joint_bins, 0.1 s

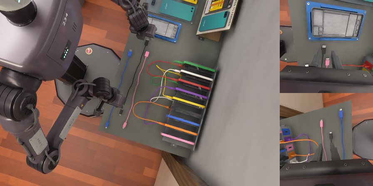R joints 15 39 -87 117 61 -86 117, 311 -134 88, 34 -19 -92, -94 1 -35, 21. L joints -30 17 -2 116 -32 -69 133, 330 222 59, 22 0 -97, 97 -1 22, 28. Torso joints 899. Base. Camera 428 -171 1334, -4 10 -99, 95 31 0

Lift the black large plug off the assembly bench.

112 119 151 121 121 129 115 48 128 128 128 128 128 128 128 65 128 128 128 128
